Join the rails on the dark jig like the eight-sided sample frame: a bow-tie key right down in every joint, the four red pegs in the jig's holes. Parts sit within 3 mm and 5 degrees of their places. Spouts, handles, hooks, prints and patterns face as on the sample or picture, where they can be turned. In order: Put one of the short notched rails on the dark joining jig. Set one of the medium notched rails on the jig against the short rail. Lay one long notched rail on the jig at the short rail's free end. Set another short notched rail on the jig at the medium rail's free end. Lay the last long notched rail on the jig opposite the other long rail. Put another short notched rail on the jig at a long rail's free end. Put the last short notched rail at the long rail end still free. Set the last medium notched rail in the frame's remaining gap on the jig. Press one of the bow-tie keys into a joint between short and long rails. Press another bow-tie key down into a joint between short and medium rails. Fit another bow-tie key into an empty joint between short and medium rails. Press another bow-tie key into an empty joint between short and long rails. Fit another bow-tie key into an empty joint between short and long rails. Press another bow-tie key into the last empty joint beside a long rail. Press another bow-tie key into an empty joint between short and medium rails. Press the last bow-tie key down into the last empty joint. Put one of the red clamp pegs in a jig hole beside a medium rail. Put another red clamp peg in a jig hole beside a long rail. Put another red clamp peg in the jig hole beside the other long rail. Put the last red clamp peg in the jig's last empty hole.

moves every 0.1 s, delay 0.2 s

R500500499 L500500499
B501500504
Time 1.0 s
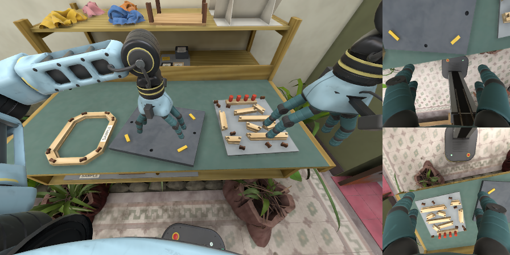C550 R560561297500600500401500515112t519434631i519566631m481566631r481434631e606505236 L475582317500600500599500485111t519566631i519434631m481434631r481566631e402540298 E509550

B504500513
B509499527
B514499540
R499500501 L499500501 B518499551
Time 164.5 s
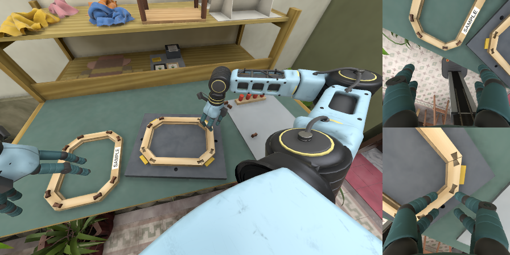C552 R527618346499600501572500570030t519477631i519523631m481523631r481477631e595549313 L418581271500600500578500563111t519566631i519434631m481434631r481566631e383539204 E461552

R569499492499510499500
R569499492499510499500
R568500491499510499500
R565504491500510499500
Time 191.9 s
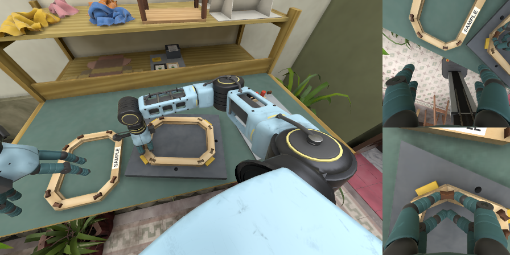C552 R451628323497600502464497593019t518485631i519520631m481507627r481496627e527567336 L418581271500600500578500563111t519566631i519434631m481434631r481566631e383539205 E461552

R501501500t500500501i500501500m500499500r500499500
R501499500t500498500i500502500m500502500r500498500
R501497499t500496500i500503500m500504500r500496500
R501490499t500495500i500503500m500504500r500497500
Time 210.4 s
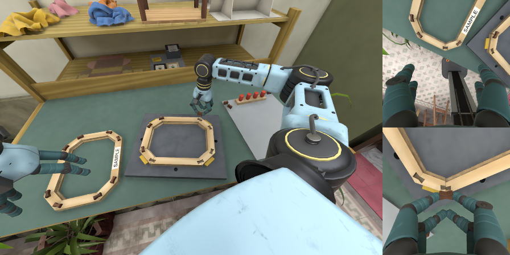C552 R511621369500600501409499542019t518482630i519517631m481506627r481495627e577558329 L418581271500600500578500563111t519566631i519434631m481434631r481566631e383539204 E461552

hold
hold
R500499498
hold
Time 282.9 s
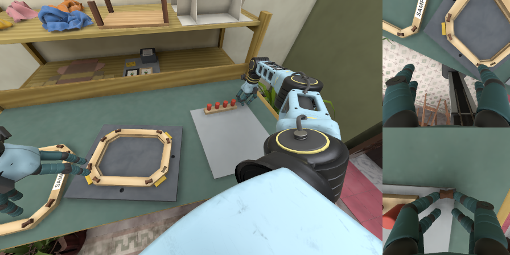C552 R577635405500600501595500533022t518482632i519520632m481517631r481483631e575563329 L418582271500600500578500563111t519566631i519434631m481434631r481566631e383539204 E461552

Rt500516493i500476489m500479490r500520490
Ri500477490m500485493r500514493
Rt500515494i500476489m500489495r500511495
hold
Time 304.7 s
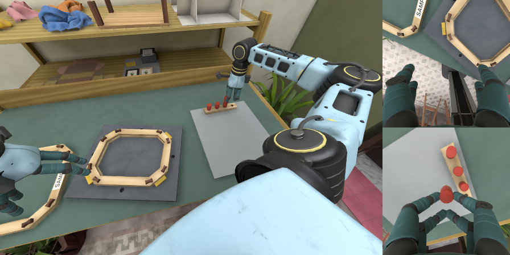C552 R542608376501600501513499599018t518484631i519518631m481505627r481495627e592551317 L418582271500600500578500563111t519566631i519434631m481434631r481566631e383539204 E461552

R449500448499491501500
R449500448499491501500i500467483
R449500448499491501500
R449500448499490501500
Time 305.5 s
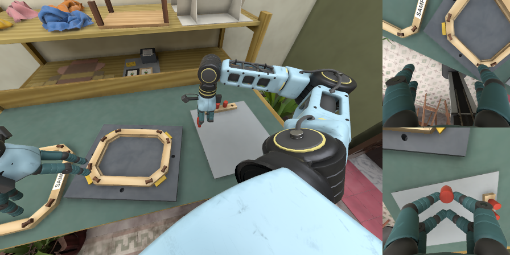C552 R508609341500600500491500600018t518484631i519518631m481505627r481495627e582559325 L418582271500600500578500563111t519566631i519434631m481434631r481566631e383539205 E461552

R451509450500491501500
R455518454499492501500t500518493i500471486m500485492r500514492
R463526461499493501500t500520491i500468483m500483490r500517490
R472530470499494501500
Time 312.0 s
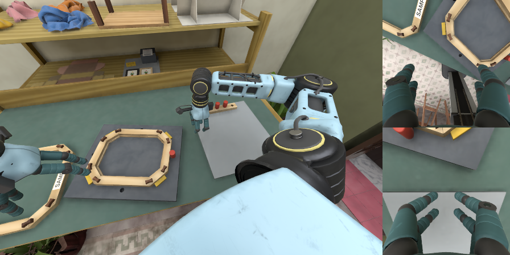C552 R510618348500600499474501597029t519477631i519523631m481523631r481477631e583560325 L418582271500600500578500563111t519566631i519434631m481434631r481566631e383539204 E461552

R547499551
R547500551
R546500551
R546499552
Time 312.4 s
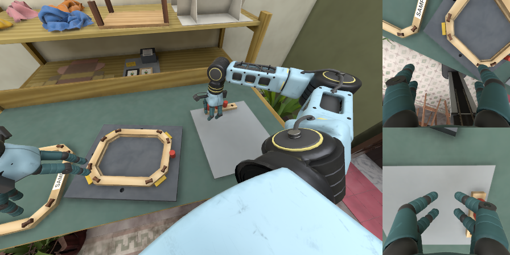C552 R526618366500600499474501597029t519477631i519523631m481523631r481477631e588556321 L418582271500600500578500563111t519566631i519434631m481434631r481566631e383539204 E461552

R545499551
R543499548
R538500542
R530500533
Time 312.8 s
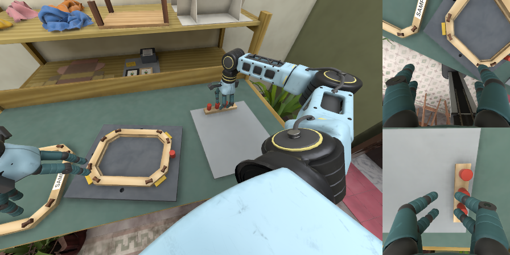C552 R542618385499600499474501597029t519477631i519523631m481523631r481477631e586557322 L418582271500600500578500563111t519566631i519434631m481434631r481566631e383539204 E461552

R520500522
R511500512e492502507
R504499505e495500504
Re497499503
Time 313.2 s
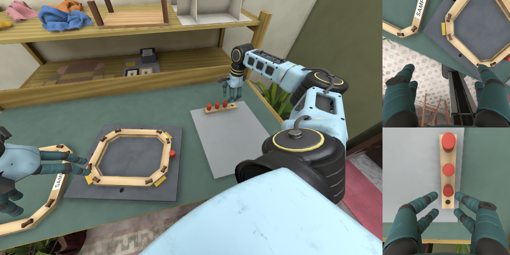C552 R550618394500600500474500597029t519477631i519523631m481523631r481477631e583559325 L418582271500600500578500563111t519566631i519434631m481434631r481566631e383539204 E461552

R500499499
hold
hold
hold
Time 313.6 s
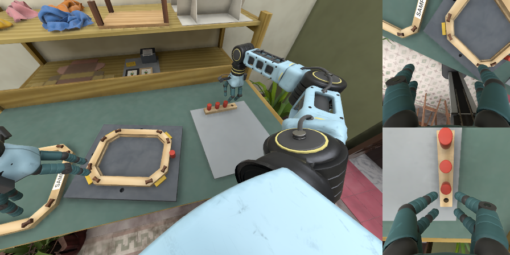C552 R551618395500600500474500597029t519477631i519523631m481523631r481477631e583558325 L418582271500600500578500563111t519566631i519434631m481434631r481566631e383539204 E461552

hold
hold
R499499498
hold
R499499498
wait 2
R500506498
R499513498
R499519498
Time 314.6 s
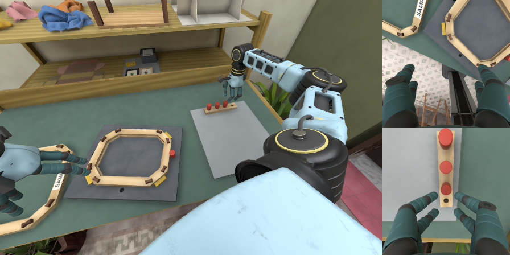C552 R550618395500600500474500597029t519477631i519523631m481523631r481477631e583558325 L418582271500600500578500563111t519566631i519434631m481434631r481566631e383539204 E461552

R499520499
R500516498
R500511498
R500505498500500501500
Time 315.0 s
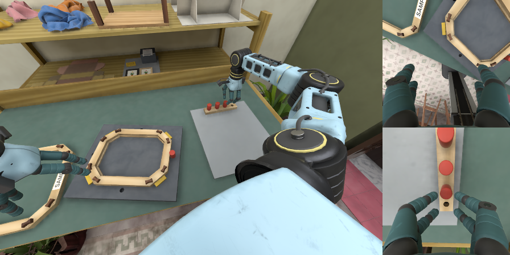C552 R550624395500600500474500597029t519477631i519523631m481523631r481477631e582560325 L418582271500600500578500563111t519566631i519434631m481434631r481566631e383539204 E461552

hold
hold
hold
Rt500506499i500495500m500495500r500505500 L496500494
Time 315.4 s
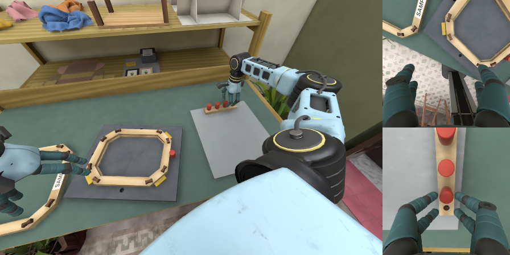C552 R550627395499600500474500597029t519477631i519523631m481523631r481477631e582560325 L418582271500600500578500563111t519566631i519434631m481434631r481566631e383539204 E461552

R500498499 L492500488
Rt500506500m500495500r500505500 L482499477
R499496498t500499500i500501500m500495500r500505500 L474499466
R499491498t500499500m500495500r500505500 L468499459
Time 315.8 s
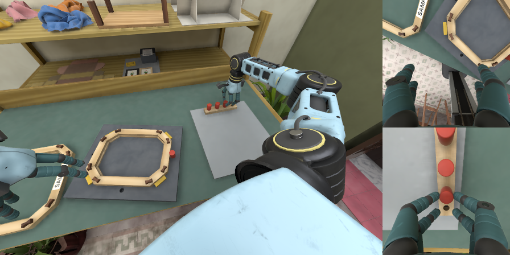C552 R550627395499600500474500597022t519482631i519520631m481518631r481481631e582560325 L416582268500600500578500563111t519566631i519434631m481434631r481566631e382540200 E461552

R499483498t500506498i500491498m500493498r500506498 L466500455
R499467497t500515495i500478492m500482492r500518492 L465500455
R496455495t500522490i500467484m500473484r500528484 L465500455
R486456485t500523489i500466481m500475484r500525484 L465500455
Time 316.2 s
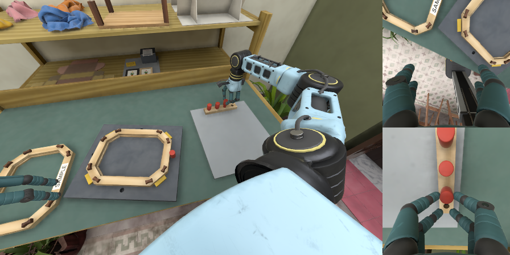C552 R550621395499600500474500597019t519483631i519519631m481509629r481490629e583559325 L404582254500600500578500563111t519566631i519434631m481434631r481566631e383544182 E461552

R475466473t500523489i500465481m500479487r500521487 L465500455
R463480461 L464500455
R455490454 L465500455
R451497450 L467500458
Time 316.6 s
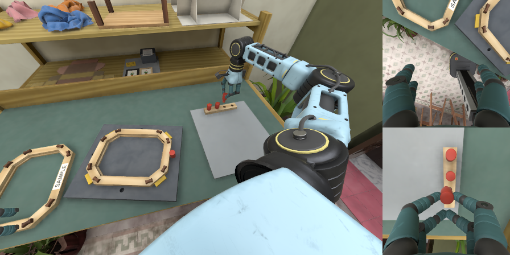C552 R543609388500600501474499597018t519484630i519518631m481505627r481495627e585556323 L392582239500600500578500563111t519566631i519434631m481434631r481566631e389548165 E461552

R449500448 L470500462
R449501447 L478500472
R449501447 L487500482
R449500448 L494500491
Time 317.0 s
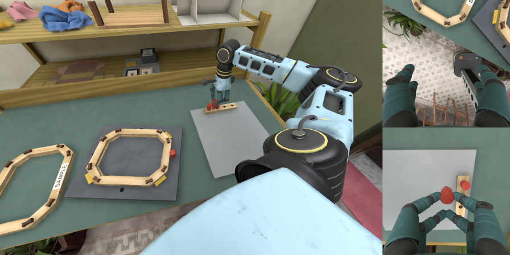C552 R526608371500600501474499597018t519484630i519518631m481505627r481495627e586556323 L382582227500600500578500563111t519566631i519434631m481434631r481566631e395550155 E461552

R449500448e480511514
R449500448e475513516
R448500448e469515518
R449500448e461517519
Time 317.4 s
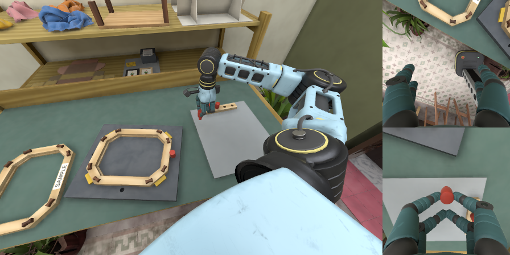C552 R508608353500600501474499597018t519484630i519518631m481505627r481495627e580559327 L380582224500600500578500563111t519566631i519434631m481434631r481566631e396551153 E461552

R449500447
R449500448
R450500448
R450499448
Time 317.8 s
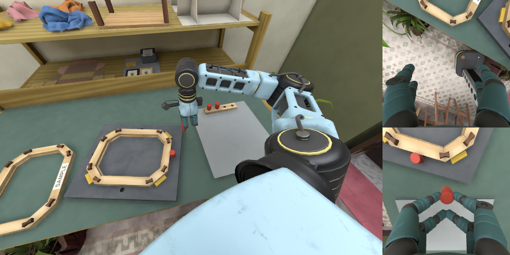C552 R491609335500600500474500597018t519484630i519518631m481505627r481495627e566566333 L381582224500600500578500563111t519566631i519434631m481434631r481566631e397551153 E461552

R450499448e438509509
R450500448e436500506
R450499449e435490503
R450500449e435490498
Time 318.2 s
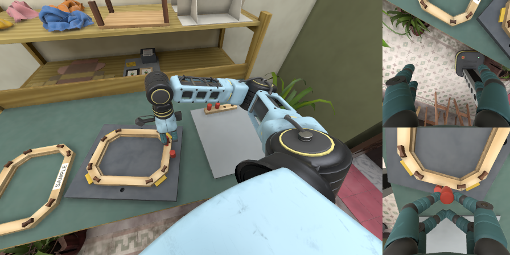C552 R473608317500600500474500597018t519484630i519518631m481505627r481495627e545570337 L381582224500600500578500563111t519566631i519434631m481434631r481566631e397551153 E461552

R451500449
R451500449
R451501450e438491481
R455509453e444490478
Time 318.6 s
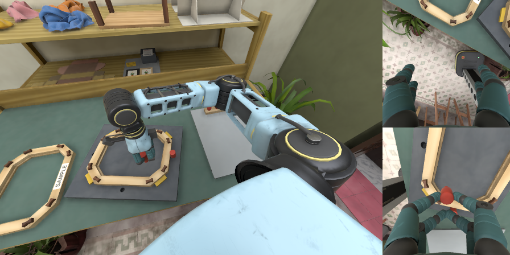C552 R456609300500600500474500597018t519485630i519518631m481505627r481495627e522568335 L381582224500600500578500563111t519566631i519434631m481434631r481566631e397551153 E461552

R460518459e453497476
R470527469t499521490
R480530479
R490525489
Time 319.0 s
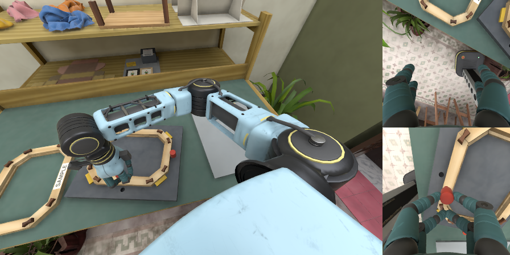C552 R441614285501600500474500597018t519485630i519518631m481505627r481495627e505566327 L381582224500600500578500563111t519566631i519434631m481434631r481566631e397551154 E461552

R496516496
R500508499
R501503500500500500500
hold
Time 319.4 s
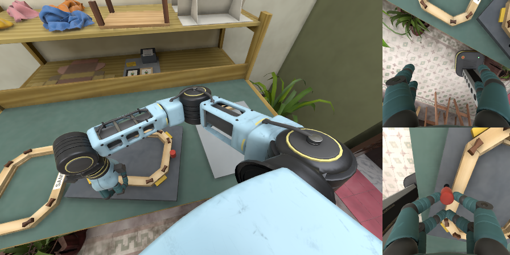C552 R438620282500600500474500597018t518484630i519518631m481505627r481495627e503569324 L381582224500600500578500563111t519566631i519434631m481434631r481566631e397551154 E461552

hold
hold
hold
hold
R503499502 L503498500
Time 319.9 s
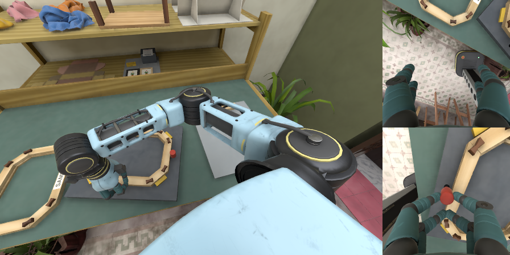C552 R438621282500600500474500597018t518484630i519518631m481505627r481495627e502569324 L381582224500600500578500563111t519566631i519434631m481434631r481566631e397551154 E461552

hold
hold
R502500500
hold
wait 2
